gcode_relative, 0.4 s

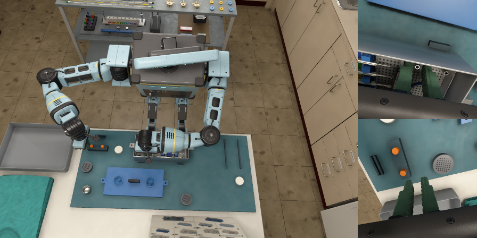R 409 -396 164, 1 0 -100, 100 -2 1, 14. L 407 -96 59, 0 -1 -100, 0 -100 1, 16. Base. Camera 892 14 1358, -48 4 -88, -2 100 5

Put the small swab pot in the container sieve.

T1 G91 G1 X34.9 Y0.6 Z-14.4 A0.0 B0.1 C-15.9 S55.2
T2 G91 G1 X-1.1 Y8.2 Z50.2 A0.0 B0.0 C-3.0 S55.8
